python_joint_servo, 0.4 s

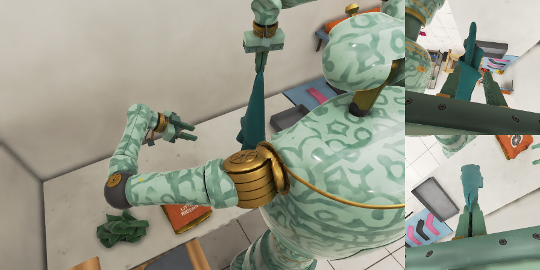R joints 140 8 -116 92 -68 93 -123, 373 -4 1414, 0 1 -100, 32 95 1, 3. L joints 57 62 -65 92 153 -90 -58, 408 240 1190, -16 -77 -62, 98 -21 1, 40. Torso joints 550. Base. Camera -216 424 1914, 62 -22 -75, -40 -91 -6
right.servo_j([2.448, 0.142, -2.021, 1.599, -1.186, 1.619, -2.150])
right.gripper.move(0.003)
left.servo_j([0.999, 1.086, -1.128, 1.611, 2.665, -1.563, -1.012])
left.gripper.move(0.040)
torso.move(0.550)
base.move(0.000, 0.000, 0.000)

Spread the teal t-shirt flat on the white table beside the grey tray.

right.servo_j([2.453, 0.156, -1.995, 1.646, -1.190, 1.611, -2.322])
right.gripper.move(0.000)
left.servo_j([1.044, 1.025, -1.147, 1.574, 2.686, -1.670, -1.003])
